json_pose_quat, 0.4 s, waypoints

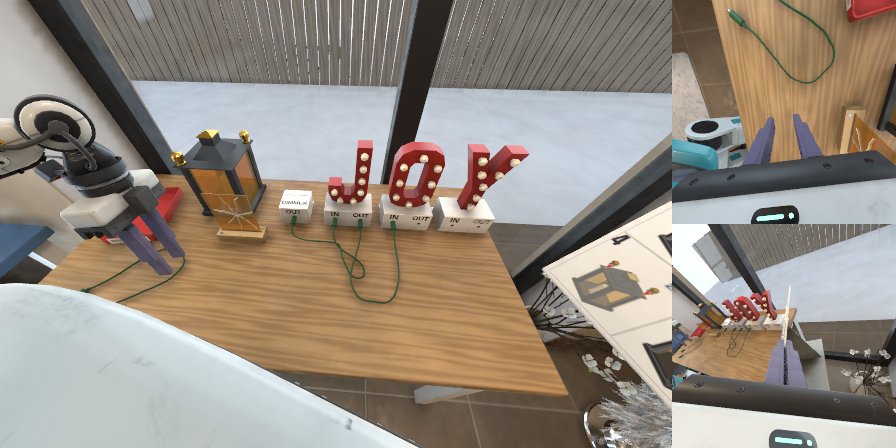R 462 -522 301, 54 68 -50, 47 -73 -49, 3. L 249 426 105, -11 -13 -98, 92 37 -16, 34. Base. Head 21 48. Camera 143 29 485, 62 24 -74, 37 -93 0
{"right": {"position": [0.462, -0.522, 0.301], "rotation": [0.342, -0.856, -0.126, -0.367], "gripper": 0.003}, "left": {"position": [0.249, 0.426, 0.105], "rotation": [0.010, -0.556, -0.826, 0.088], "gripper": 0.034}, "base": [0.000, 0.000, 0.000], "head": [0.375, 0.839]}

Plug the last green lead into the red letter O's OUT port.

{"right": {"position": [0.462, -0.521, 0.302], "rotation": [0.344, -0.855, -0.124, -0.366], "gripper": 0.000}, "left": {"position": [0.167, 0.518, 0.100], "rotation": [0.092, -0.350, -0.932, 0.016]}, "base": [-0.001, 0.000, 0.000]}
